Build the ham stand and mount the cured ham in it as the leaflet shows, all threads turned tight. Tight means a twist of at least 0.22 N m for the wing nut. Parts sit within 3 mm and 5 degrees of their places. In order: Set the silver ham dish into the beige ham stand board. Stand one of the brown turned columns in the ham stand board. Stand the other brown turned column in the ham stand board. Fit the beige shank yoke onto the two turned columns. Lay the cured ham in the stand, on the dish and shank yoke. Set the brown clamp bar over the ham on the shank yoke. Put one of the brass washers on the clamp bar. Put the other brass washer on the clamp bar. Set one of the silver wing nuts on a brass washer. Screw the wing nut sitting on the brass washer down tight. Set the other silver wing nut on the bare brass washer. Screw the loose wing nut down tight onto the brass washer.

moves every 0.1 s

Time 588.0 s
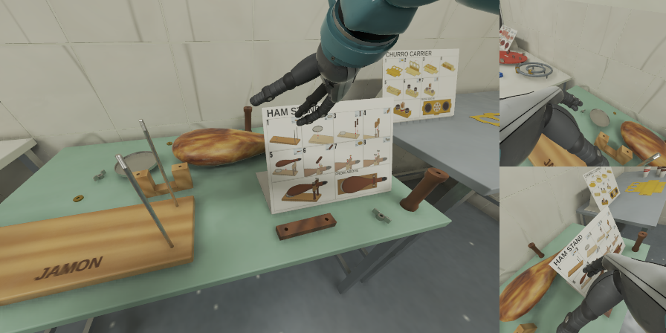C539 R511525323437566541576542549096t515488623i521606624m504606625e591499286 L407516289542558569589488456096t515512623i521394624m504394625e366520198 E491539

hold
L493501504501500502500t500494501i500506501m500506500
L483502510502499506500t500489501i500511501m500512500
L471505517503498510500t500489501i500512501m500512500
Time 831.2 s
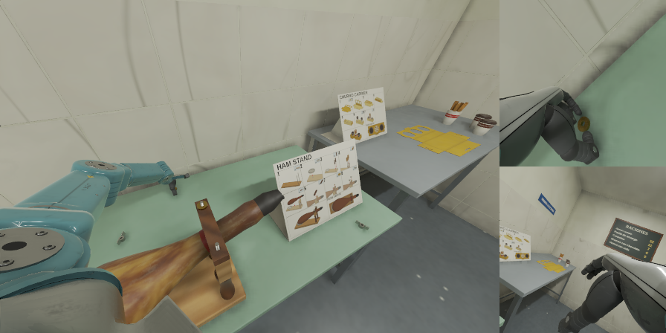C537 R644555278526577559572444541090t515494624i521599625m504599625e593596215 L403652404500600500546500411020t516478606i517429607m506456574e409565321 E533537

Li500505500
Lt501498500i501505500
Lt501498500i501505500
Li501505500
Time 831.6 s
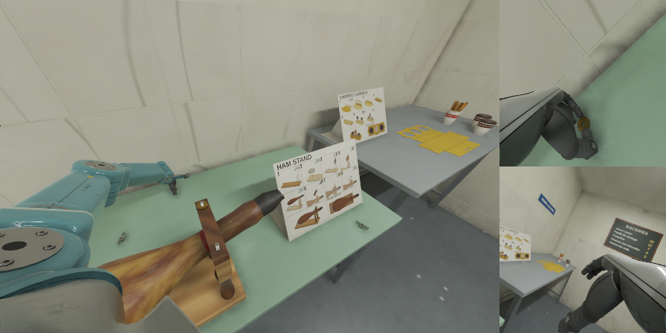C537 R644555278526577559572444541090t515494624i521599625m504599625e593596215 L403652404500600500546500411013t517474606i518435607m506456574e409565321 E533537

Lt500497500i500505500
Lt500497500i500505500
Lt500501500i500501500
Lt500498499i500502499m500500498
Li500502498m500500497
L500501500t500496498i500504498m500500497
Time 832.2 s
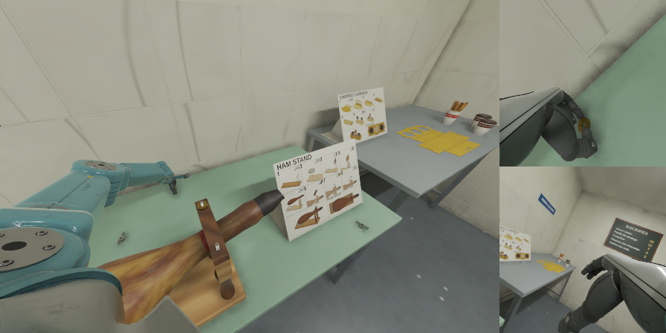C537 R644555278526577559572444541090t515494624i521599625m504599625e593596215 L403652404500600500546500411011t517473607i518437608m506456573e409565321 E533537

Li501504498m500500497
Lt500497499m500500497
Lt500498499m500500497
Lm500500497
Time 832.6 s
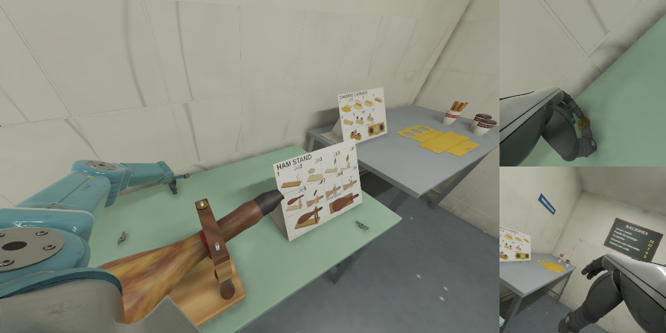C537 R644555278526577559572444541090t515494624i521599625m504599625e593596215 L402652404500600500546500411011t518472607i518436608m506456569e409565321 E533537

hold
Lm500499498
Li501505498m500499498
hold
Lt500497498
L500499500m500500499
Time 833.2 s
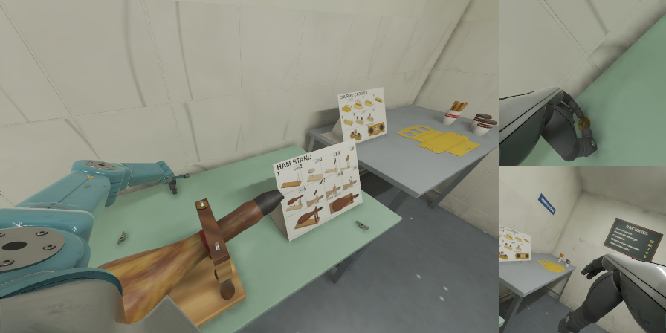C537 R644555278526577559572444541090t515494624i521599625m504599625e593596215 L402652404500600500546500411011t518472607i518436608m506455565e409565321 E533537

L500492500
L500483500
L500477499
L500475499
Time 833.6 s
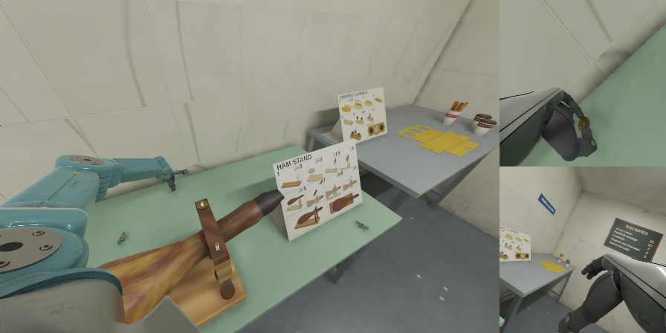C537 R644555278526577559572444541090t515494624i521599625m504599625e593596215 L402645404499600500546500411011t518472607i518436608m506455565e405561320 E533537

L501476500
L501479501500500499500
L500486500
hold
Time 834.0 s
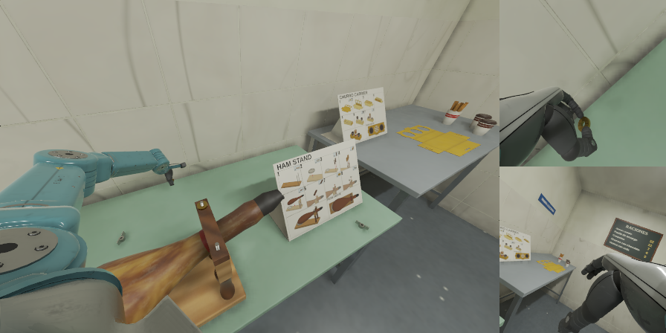C537 R644555278526577559572444541090t515494624i521599625m504599625e593596215 L403638404500600500546500411011t518472607i518436608m506455565e401556319 E533537

hold
hold
B496501503
B486502513
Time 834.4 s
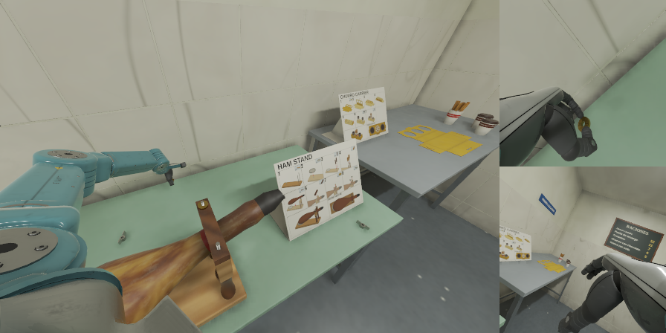C537 R644556278525577558572445541090t515494624i521599625m504599625e593596214 L402638404500600500546500411011t518472607i518436608m506455565e401555319 E533537

B472504526
B458506537
B449507545
B444507549
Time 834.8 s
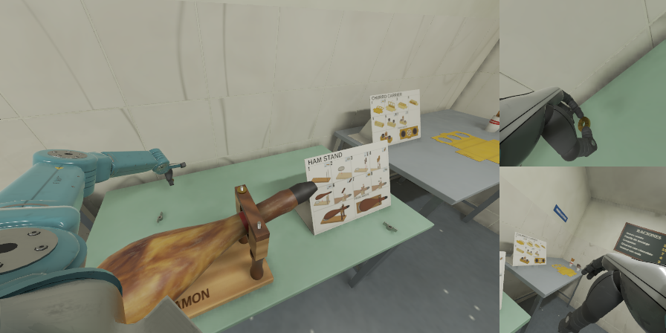C537 R644555278526577559572444541090t515494624i521599625m504599625e595596215 L403638404500600500546500411011t518472607i518436608m506455565e405556322 E533537

B444507550
B449507546
B459506538
B471504526
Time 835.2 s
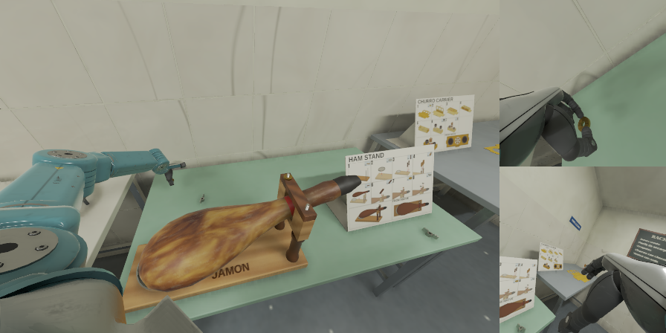C537 R645555278526577559572444541090t515494624i521599625m504599625e593596215 L403638404501600500546500411011t518472607i518436608m506455565e401556319 E534537

B485502513
Lt499499499
Li500504498m500500502
hold
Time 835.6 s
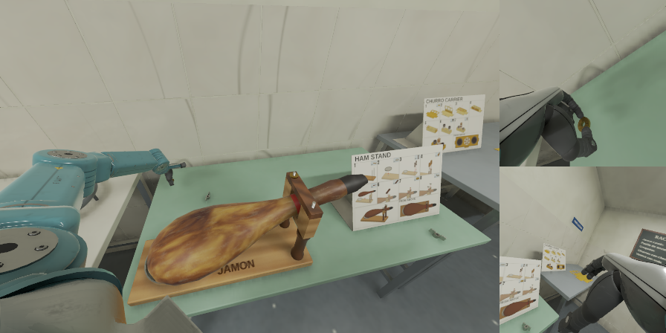C537 R644556278526577559572445541090t515494624i521599625m504599625e592596215 L403638404500600500546500411011t518472607i518436608m506455565e400556318 E533537

Lm500501503
hold
hold
hold
hold
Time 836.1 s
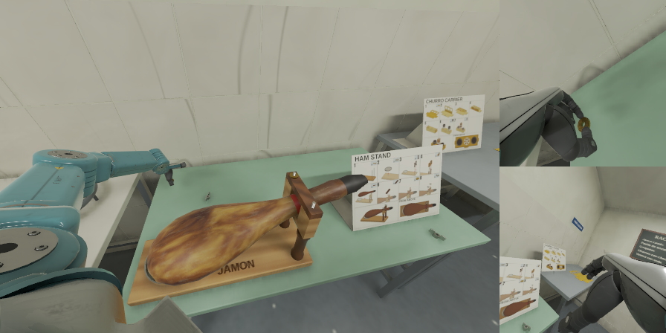C537 R644555278526577559572444541090t515494624i521599625m504599625e593596215 L403638404500600500546500411011t517472607i518436608m506456568e401556318 E533537

L511492497499503500500
L523483493499506499500
L534474490498508498500
L539471488497510498500
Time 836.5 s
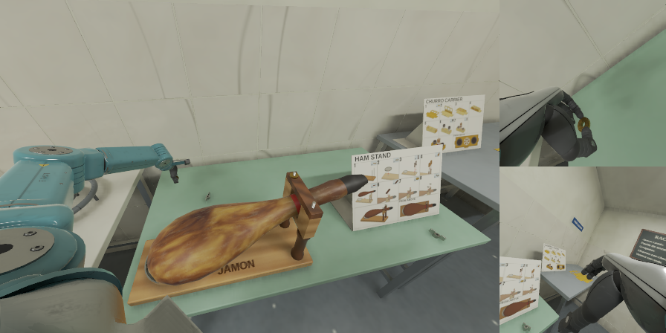C537 R644555278526577559572444541090t515494624i521599625m504599625e593596215 L413630401502600498538497408011t517472607i518436608m506456568e398552317 E533537

L543469488497511498500
L544468488497511498500i501505499
L545467487497511498500i501505498
L544467487497511497500t499498499m500500499
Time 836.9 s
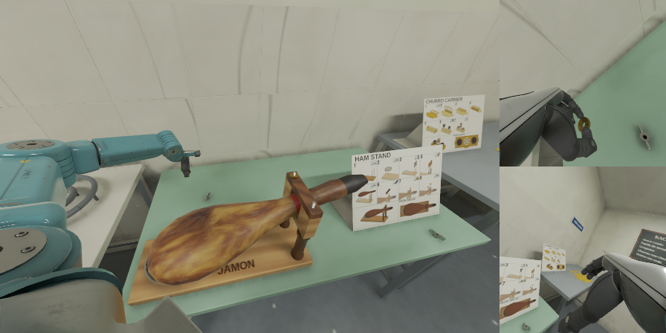C537 R644555278526577559572444541090t515494624i521599625m504599625e593596215 L432616395503600494523493403011t517472607i518436608m506456568e395548315 E533537

L545468487497511497500t499497498m500499498
L545468488497512498500
L545468488497512498500t500498498m500499498
L544468488497511498500m500500499
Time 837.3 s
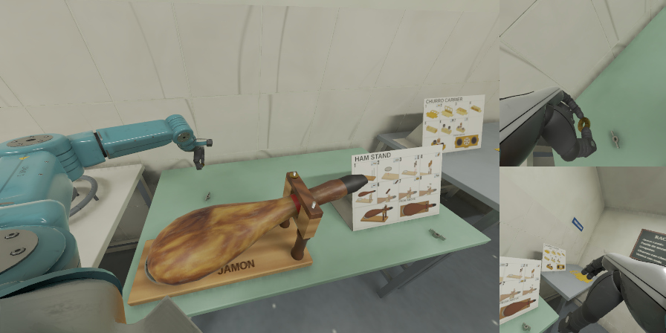C537 R644555278526577559572444541090t515494624i521599625m504599625e593596215 L450603390505599490506489401011t517472607i518436608m506455565e397546317 E533537

L544468487497511498500i501504498e513495511
L544468487497511497500t500499499m500501501e516494513
L545468487497511497500m500501502e517494513
L545469487497511498500
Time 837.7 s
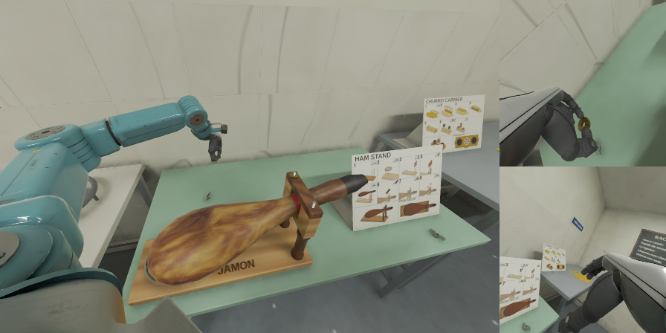C537 R644555278526577559572444541090t515494624i521599625m504599625e593596215 L467591384507599485491486401011t517472607i518436608m506456566e403544322 E533537

L544468488497511498500
L544468488497511498500
L545468487497512498500
L545470484498513498500
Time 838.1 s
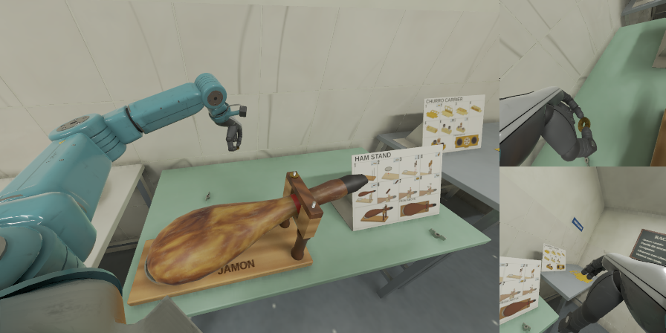C537 R644555278526577559572444541090t515494624i521599625m504599625e593596215 L488575378506598480472482406011t517472607i518436608m506456567e414542328 E533537

L545474480499514498500
L544478475500516498500
L541484470501518498500e519493506
L537490467502519498500
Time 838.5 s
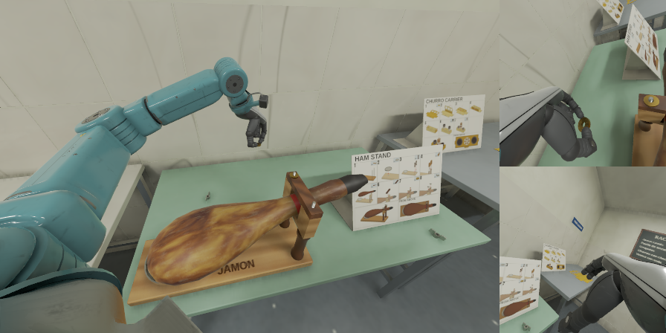C537 R644555278526577559572444541090t515494624i521599625m504599625e593596215 L505567367503598480450484415011t517472607i518436608m506456567e425539332 E533537

L532497465503519498500
L528501464504519498500
L525504463505519499500
L523506462505519499500
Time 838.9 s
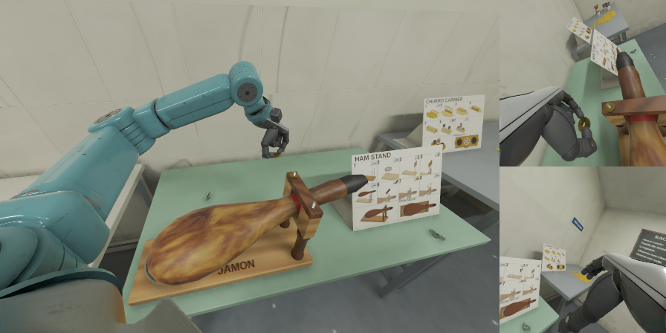C537 R644555278526577559572445541090t515494624i521599625m504599625e593596215 L517568351500599486428490431011t517472607i518436608m506456567e429540334 E533537

L522507462505518499500
L522506463505518498500
L523506463505519498500e513501502
L523506463505519499500
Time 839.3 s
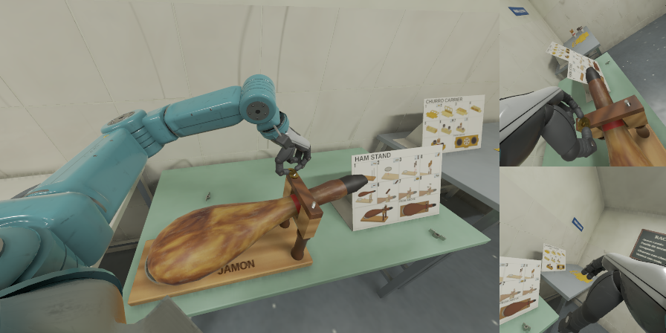C537 R644556278526577559572444541090t515494624i521599625m504599625e593597215 L526571336499600494412496452011t517472607i518436608m506456567e434542335 E533537

L522507462505519499500
L522507463504518499500
L518506470503515499500
L513504478503511499500
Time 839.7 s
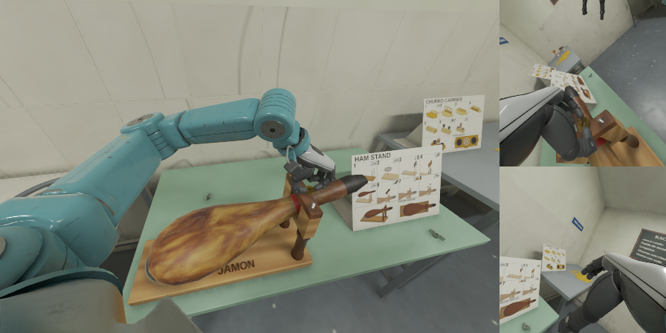C537 R644556278526577559572445541090t515494624i521599625m504599625e592597215 L535574322499600501403500474011t517472607i518436608m506456567e442543335 E533537

L509503485502507499500
L506501490501505499500
L503501495
L501500497500501500500
